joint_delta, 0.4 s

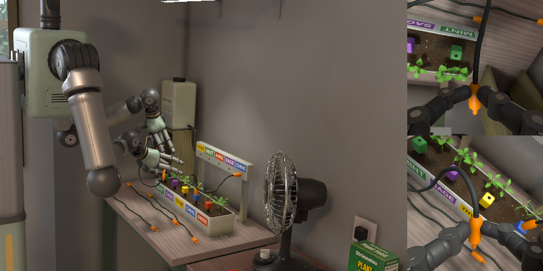R joints 4 26 -63 121 42 -57 67, 466 -23 194, 73 24 -64, 57 -73 38, 7, tips 0 -13 143, 23 79 145, 0 12 144, -23 78 145. L joints 13 4 -14 112 -18 -112 -52, 536 181 244, 26 17 -95, -17 98 13, 4, tips 0 11 143, 23 -78 145, 0 -11 144, -23 -86 142. Torso joints 917. Base. Camera -318 -1597 751, 51 83 -22, 86 -51 5

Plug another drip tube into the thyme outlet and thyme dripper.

R492411483408645642497493t500527485i500500500m500462474r500500499 L570460511408485515435496t500474485i500500500m500538473r500497498 B500500500
